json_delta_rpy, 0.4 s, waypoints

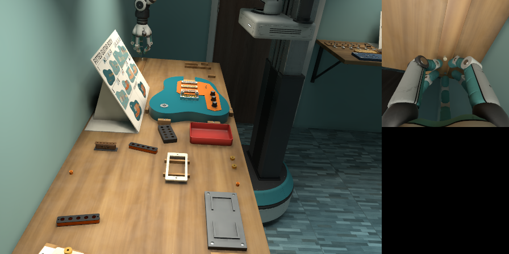R 676 -195 64, 1 0 -100, 70 -71 0, 30, tips 0 -23 147, 22 -7 147, 13 18 146, -14 19 147, -22 -7 147. Base. Camera 600 1634 600, -11 -87 -49, -99 9 7

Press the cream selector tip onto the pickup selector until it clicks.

{"arm": {"position": {"x": -1.5, "y": 13.5, "z": -38.3}, "rotation": {"roll": 0.0, "pitch": 0.2, "yaw": 0.0}, "index": {"index_x": -0.2, "index_y": 0.0, "index_z": 0.0}, "middle": {"middle_x": -0.3, "middle_y": 0.2, "middle_z": -0.2}, "ring": {"ring_x": 0.0, "ring_y": 0.6, "ring_z": 0.2}, "little": {"little_x": 0.3, "little_y": 0.2, "little_z": 0.1}}, "base": {"forward": -0.2, "left": 0.0, "turn_left": 0.0}}
